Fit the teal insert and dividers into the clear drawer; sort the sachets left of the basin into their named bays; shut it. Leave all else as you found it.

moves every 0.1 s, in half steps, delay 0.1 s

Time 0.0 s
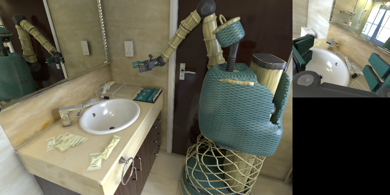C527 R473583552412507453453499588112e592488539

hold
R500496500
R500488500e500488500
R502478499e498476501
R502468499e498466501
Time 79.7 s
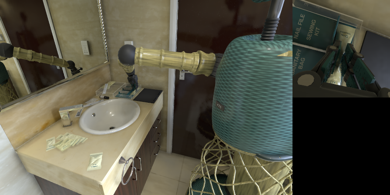C527 R463644602512590541596500472013e472543470

R493404473502486499500e514430465
R475422441500472497500e519424444
R460454413498456494500
R451478400495448493500
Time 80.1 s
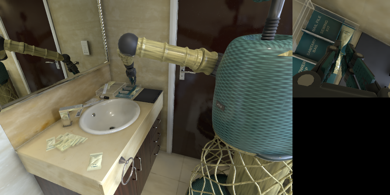C527 R459627593506590543599499488013e475528462

R448488397495446493500
R450492396494448495500
R449494394492448496500e536428467
R452494394492446496500e538426480
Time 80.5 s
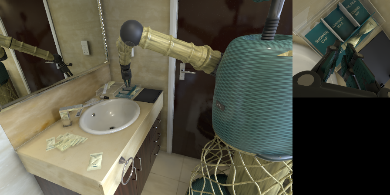C527 R448624570493592540596495529013e482513448

R453494396492446496500e540428486
R454494395490446497500e538432495
R455494392489446498500e537436500
R459494394490446500500e536438509
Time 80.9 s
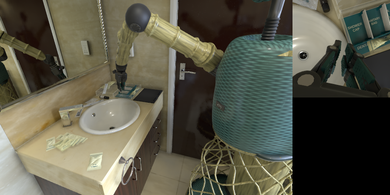C527 R439623549483594531579494561013e490498444

R459494394490446500500e535442514
R460496393490446500500e532448521
R463496394491446501500e529454523
R465496392491446501500e527458527
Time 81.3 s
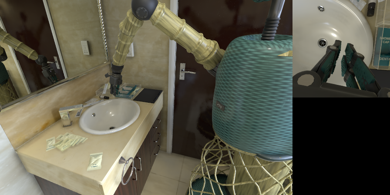C527 R429622523474595514543498590013e498486446

R466496391491446501500
R469498392492446503500
R471498391491446504500
R474498391491446504500
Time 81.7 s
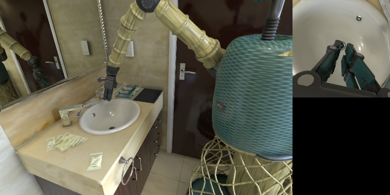C527 R422622502470595500508503600013e503478450

R476500391491446504500e506486533
R479502392492448506500e502492533
R482504392492446506500e497498527
R486506392493446505500e494506522
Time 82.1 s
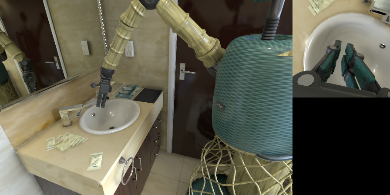C527 R417622474471594481463507592013e504475455

R486506392493446505500
R488506391492446506500
R490508389492446506500
R494508391493448505500
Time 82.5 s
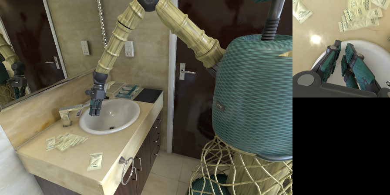C527 R414623450479592466428509569013e503477457

R494508391495448506500
R495510390495446506500e478528494
R496510392496446508500e477530489
R498510394496446508500e479532474
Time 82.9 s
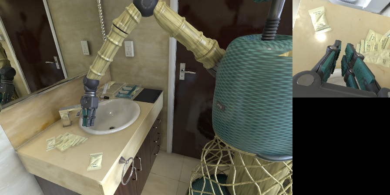C527 R413625426491590457406506534013e499483453

R499510392497448507500e480536462
R498510398497450507500
R498508411497456507500
R496504432498466504500
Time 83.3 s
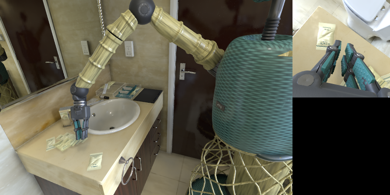C527 R412628403504589455400502495013e495490445

R493500453500476503500
R495500476501488502500
R500500493
hold
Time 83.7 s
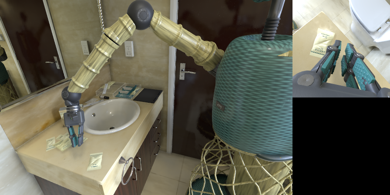C527 R411628394509589456402500480013e493495439

hold
R518516494499500498540
R538538488499502498540
R558558481498502501540
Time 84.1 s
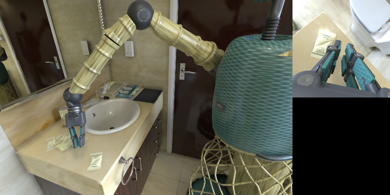C527 R414631393510589455402500480018e493495439

R570568477500502500540
R560570481500502500527
R542564487
R521552495
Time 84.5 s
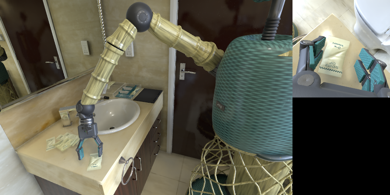C527 R427645389508589455402500482078e492497438

R506538498e483526507
R500520500
hold
hold
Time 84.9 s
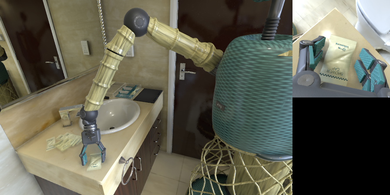C527 R428652389508589455402500481078e489502440

R500500500500500500460
R500498500500500500460
R500496500502500499490
R500500497502500499460
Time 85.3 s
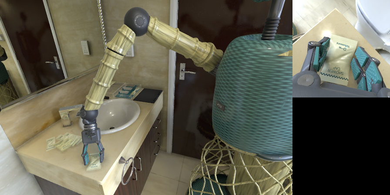C527 R429651389508589455402500481063e489502440

R499500498500500500460
R503500500499500498460
R503506500499500498490
R502506499500500500490
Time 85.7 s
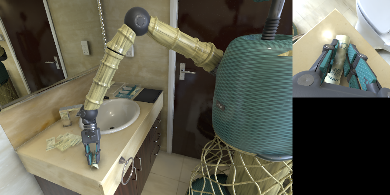C527 R428651389508589455402500481023e489501439

R502506499500500500490
R502506499499500498490
hold
R502506499500500500490
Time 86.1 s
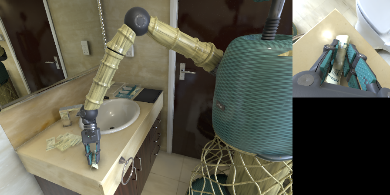C527 R428651389508589455402500481016e489501439

R502506499500500500493
R502506499499500498494
hold
hold
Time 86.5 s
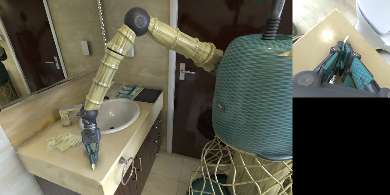C527 R429651389509589455402500481003e489502440

R499500498
R499490498
R500466500
R500440500
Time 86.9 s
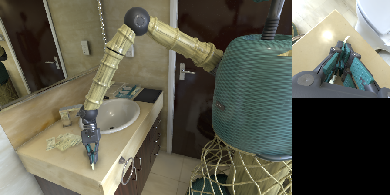C527 R428650389509589455402500481003e489501440

R502434499
R502444499
R500470500502500499500
hold
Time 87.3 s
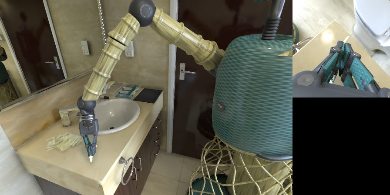C527 R428637389508589455402500481003e495492439

hold
hold
hold
R501472502500502500500
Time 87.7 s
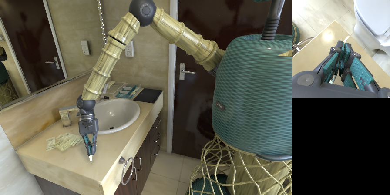C527 R428637389509589455402500481003e495492438

R500448510500504500500
R500440544502514499500e527452527
R499450582502524496500
R496470611501532494500
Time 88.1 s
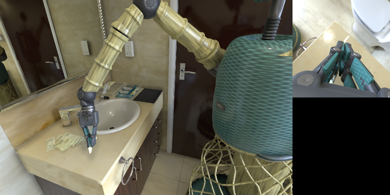C527 R428627395506589455401501489003e500485441

R496490621503536493500
R497498623504538492500
R497500623504538492500
R497498623505536494500
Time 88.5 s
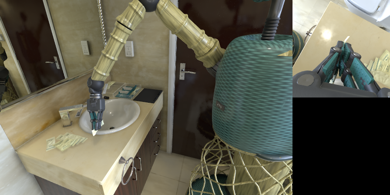C527 R427624419499590456401505513003e503478453

R496498626505536494500e508486546
R498500624505538494500
R500500623507538495500
R500498623507538495500
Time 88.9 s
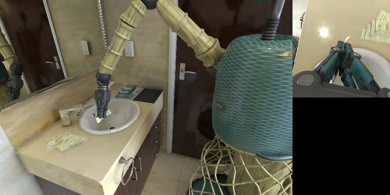C527 R427624450490591461411509544003e504475463

R500498623507538495500
R501500625508538497500e504496534
R501500625506538498500
R502500624506538498500
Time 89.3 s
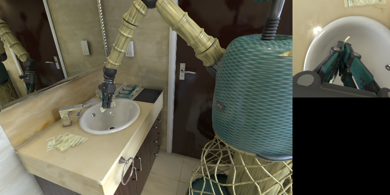C527 R427624478482593469428509568003e505473471

R504500625506540498500
R506500621506540498500
R507500623506538498500
R506500626506538498500e493510527
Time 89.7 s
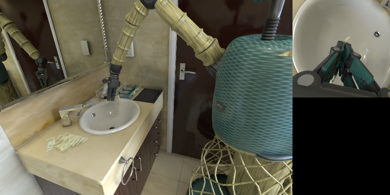C527 R428624505475594478452507587003e505474478

R508502625506538498500e491514529
R510504623506540498500e489518525
R510504623506540498500
R510502623506540501500
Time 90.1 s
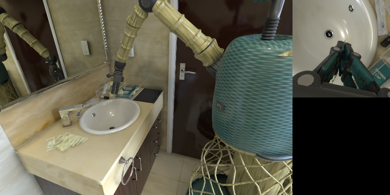C527 R430624534472595489480505598003e503477485

R511502622506540501500
R510502623504540499500
R511506622504540499500e475540527
R510522613504536499500e474546533
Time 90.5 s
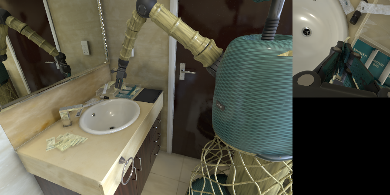C527 R432625561471596501510502599003e499483490

R508538597504532499500e470554534
R502560558502520496500e468558528
R497574517501506494500
R494572499
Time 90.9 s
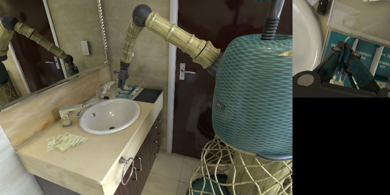C527 R433635579474596507529501596003e493495498

R493558497502500503500
R494536499505500514500
R494518499507498524500
R499508498507500527500
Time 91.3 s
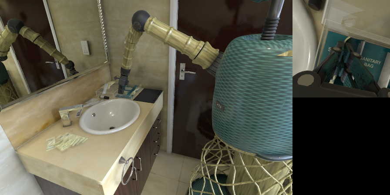C527 R432646579470595509529500596003e491501505

R502504496506500523500e594468642
R501502494
hold
R499498496
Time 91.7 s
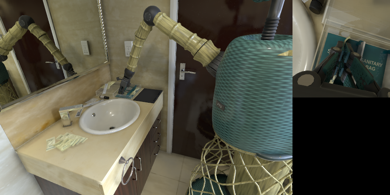C527 R432648579457589513529500596003e506495529

hold
hold
hold
hold
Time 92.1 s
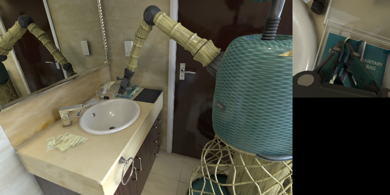C527 R432647578457589513528500596003e507495529

R498502501500500500530
hold
hold
hold
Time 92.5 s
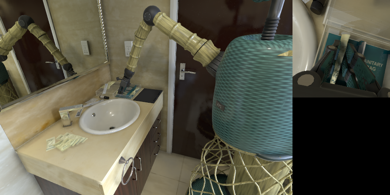C527 R432648578457589513528500596028e506495529

hold
hold
R502496499
R502474499
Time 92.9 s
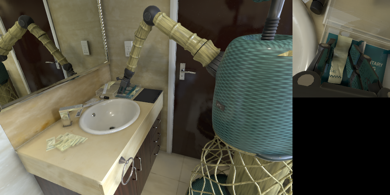C527 R432648578457589513528500596036e506495529

R500446497
R498414487
R496398471e500440411
R483408436504496502500e511440423
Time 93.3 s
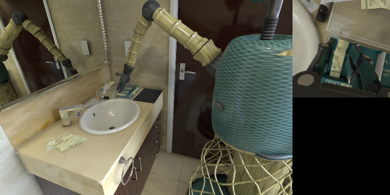C527 R431635577456589513528500596036e506488519

R474432405508492504500e516448437
R466452391509490506500
R462466389508490504500
R464474388508490504500
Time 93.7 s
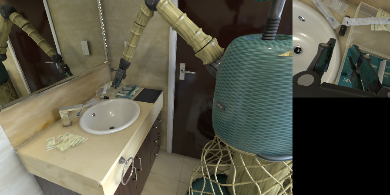C527 R426621559453587515524496597036e510475506

R466472380508488504500
R468470380505490504500e532480521
R467474381505492504500e519490513
R467482381505492504500e506496501
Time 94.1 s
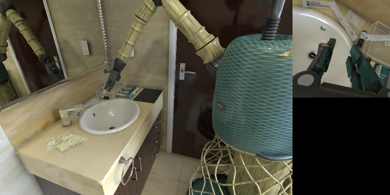C527 R418615531449585516516491598036e517469506

R467486381503494505500
R468488380502496503500
R470490379502496503500
R470496376501498504500e477506447
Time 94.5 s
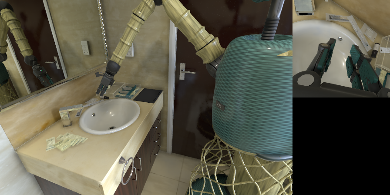C527 R410612505446583517512488598036e515468500

R471504381e473512445
R471510383496500501500e471514432
R472514378496502501500e469516426
R473516377494504499500e468520432
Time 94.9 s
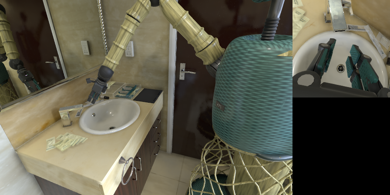C527 R405613481445582516512489599036e510470485

R476520380493504497500e469528439
R476524384493504497500e469530433
R476528384492506496500e469536439
R476530380492506496500e465544454
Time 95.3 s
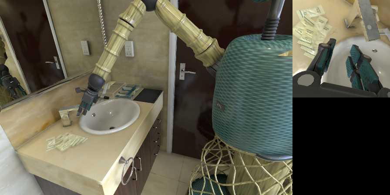C527 R399618451447584515516493598036e503476470

R478532383492506496500
R479530395492506496500
R482528402492506496500
R485520420493504497500
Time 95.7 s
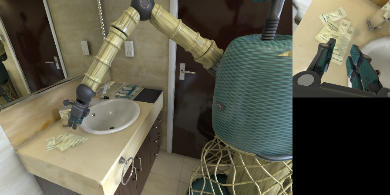C527 R394625426452587513522498598036e495486461

R489510444
R495502472497502500500
hold
hold
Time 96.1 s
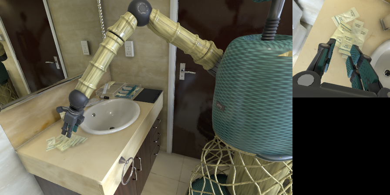C527 R392627416453587512524500597036e492492455

hold
R492518503500500500464
R481536508
R473558514500502500500e472548495
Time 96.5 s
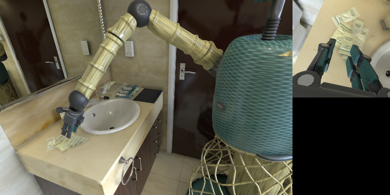C527 R391630417453588512524500597031e491493455

R467568516e468558493
R473572514e470560489
R480566510501502502500e475554486
R489552505e482540486
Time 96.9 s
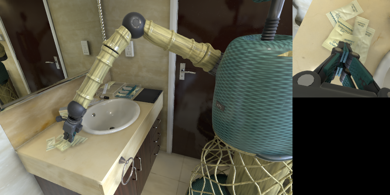C527 R384645420453588512525500597000e484505454

R497538500e491524484
R511518485e503506476
R528504470
R537504459
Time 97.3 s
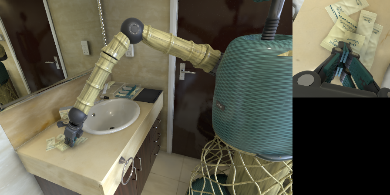C527 R385651418453587513526500597000e482511451

R539506455
R541506454
R539506455
R534506458
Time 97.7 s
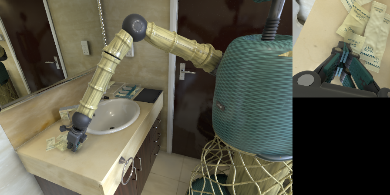C527 R393651408452587513526500597000e486508441

R527506469
R516506484
R507506493
hold
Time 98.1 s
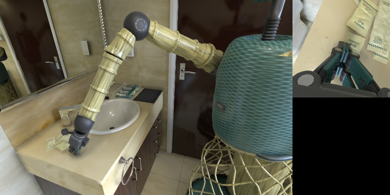C527 R398651403452587513526500597000e488506434

hold
R500482500500500500540
R500458503500500500540
R499432513500500500540e510456542
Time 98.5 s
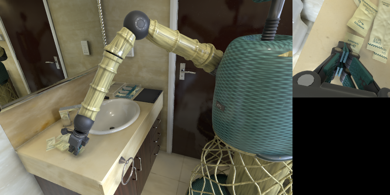C527 R398649403453587513526500597004e489505435

R500426520500500500540
R495436523500500500530
R497458520
R498478511
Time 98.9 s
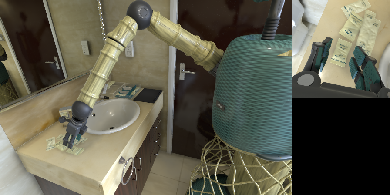C527 R397635407453587513526500597063e492495443

hold
hold
hold
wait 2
R491524504499506498494
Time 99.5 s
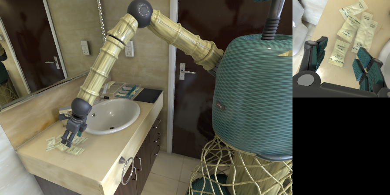C527 R397633408453587513526500597068e492494445

R481550508499510498500
R478568511499510498500
R483570510500510500500
R492558506500506500500
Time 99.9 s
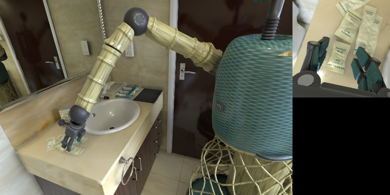C527 R393644410455588515532500595062e488501444

R499540498e489530491
R502520499
hold
R500504500
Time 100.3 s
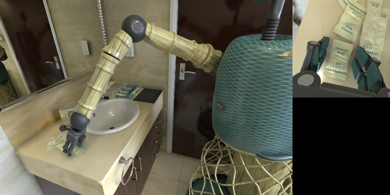C527 R393651410455588516534500594062e485508441

hold
R500504500498500501460
R500502500498500501490
R500502500498500501460
R497502500498500501460
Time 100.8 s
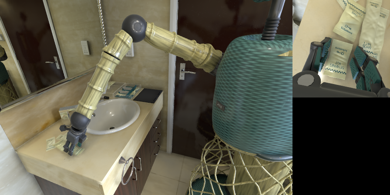C527 R393651410455588516534500594053e485508441

R499502498498500501460
R499504498498500501490
R499504498498500501494
R497506500500500500494
